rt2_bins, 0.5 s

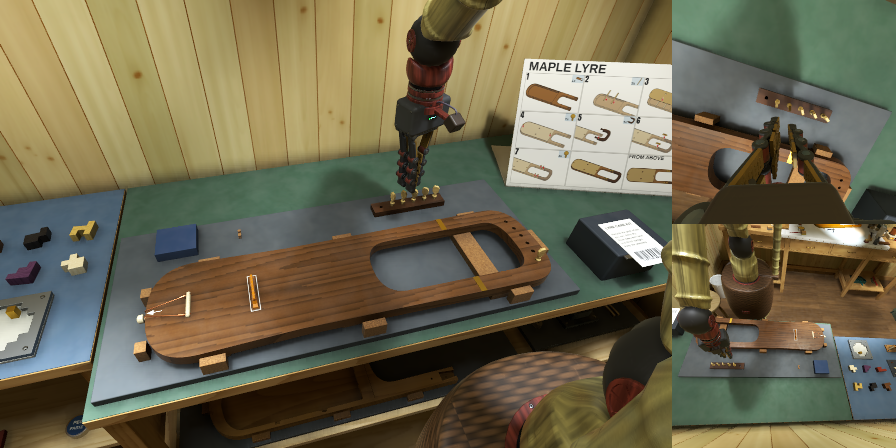R 595 11 122, -1 0 -100, 39 -92 0, 13. Camera -37 298 622, 72 -14 -68, -19 -98 0

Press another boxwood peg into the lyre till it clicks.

0 147 146 107 129 128 100 230
